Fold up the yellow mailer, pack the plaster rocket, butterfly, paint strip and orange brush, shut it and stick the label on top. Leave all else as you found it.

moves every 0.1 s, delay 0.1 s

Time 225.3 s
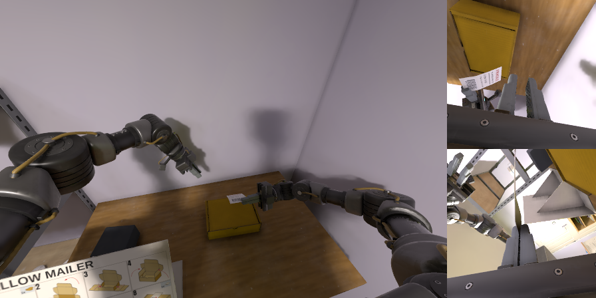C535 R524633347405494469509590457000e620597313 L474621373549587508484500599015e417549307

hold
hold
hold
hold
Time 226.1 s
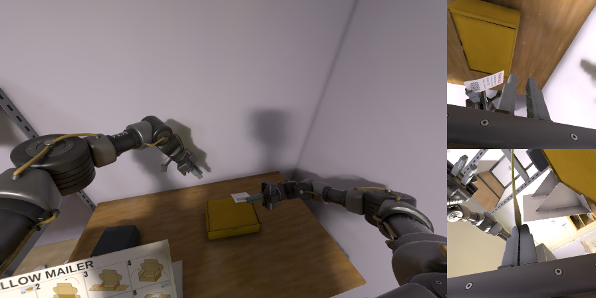C535 R525635347405493468508590457000e620597313 L477624372551586508484500599015e417550307

R500523498 L532527491501499494500e504525501
R501520495 L532528490501500494500e507525502
R501517493501501500500 L532527489501500494500
R501515492502501501500 L532526490502500494500
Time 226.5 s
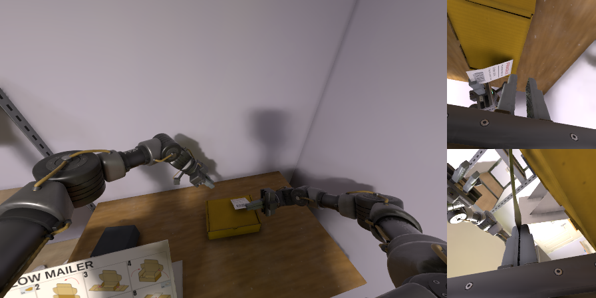C535 R525644346405493468507590457000e616602313 L490635368558581509484500599015e418561307

R501515492503500501500 L533525491502500494500
R501515492506500501500 L532523493501500496500
R501513494508500501500 L530519494
R501509496507500501500 L530517495500500499500
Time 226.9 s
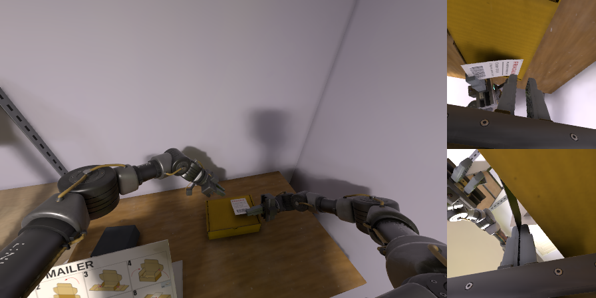C535 R526650343405493469506592462000e615605312 L503645365563577510484500599015e423571307

L530515496
L529515497
L528515496
L518515497
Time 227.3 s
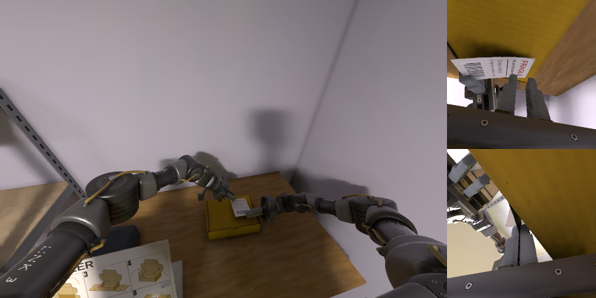C535 R526652343405494468505594467000e614605313 L516652364564577510484500599015e437578307

L507515498
L500515499
L499513499
L500508498
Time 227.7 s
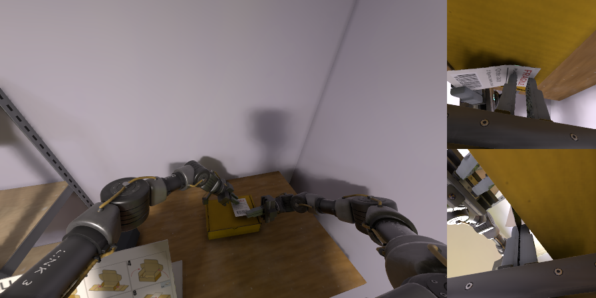C535 R526652343405494468505594467000e614605313 L518657364563577510484500599015e441581306

hold
hold
R500500498500500500514
hold
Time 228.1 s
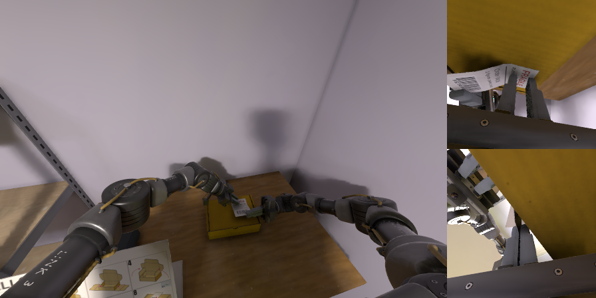C535 R526652343405494469505594467000e614605313 L518658364564576511484500599015e441582306

hold
hold
hold
hold
R502500496
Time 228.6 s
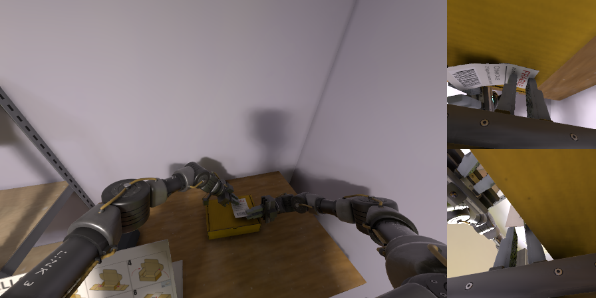C535 R526652343405494469505594467014e615605313 L518658364564576511484499599015e441582307

R506499489
R509499483
R510499481
R509492487500499500503 L497498499
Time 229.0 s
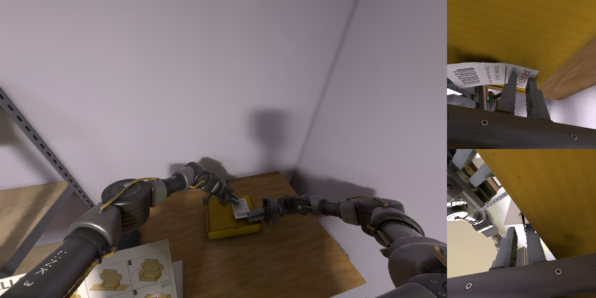C535 R528651339405494469505594467014e618604311 L518658364564576511484499599015e441582307

R506479496500499499500 L492488499
R501476507503499492506 L482476502500500501500
R496485515509499480500 L471469504500500503500
R492494522514498471505 L462466506499500504500
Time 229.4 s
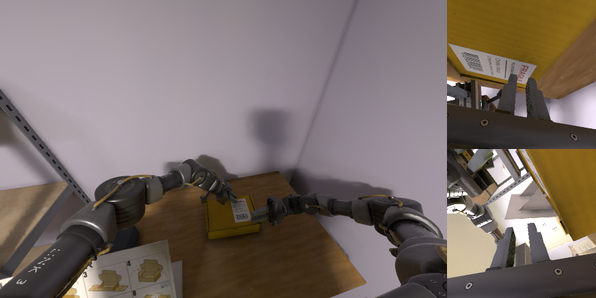C535 R530645337405498468509594467020e623598309 L515654364563577510484500599015e436579307

R491500526515497467500e488450533 L459467506499500505500e476467504
R492503528515497467504e481454533 L458468507499500505500
R492503529515497467500 L458469507499500505500
R492504525515497467500 L458469507499500505500
